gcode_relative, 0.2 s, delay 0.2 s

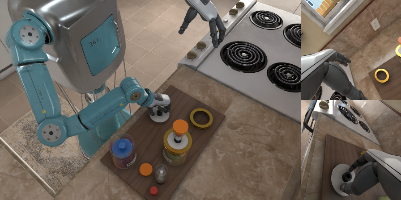R 445 -78 36, 0 0 -100, 71 71 0, 23, tips 15 20 124, 15 73 126, 7 43 74. L 512 31 365, 0 0 -100, -100 0 0, 96, tips 15 12 123, 21 -106 124, 4 -106 125. Base. Camera 674 -535 810, -30 51 -80, 86 51 -1

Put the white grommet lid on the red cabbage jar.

T1 G91 G1 X0.0 Y0.0 Z0.0 A0.0 B0.0 C0.0 S14.5
T1 M100 (thumb) 0.1 2.3 0.0
T1 M100 (index) 0.0 -3.1 0.0
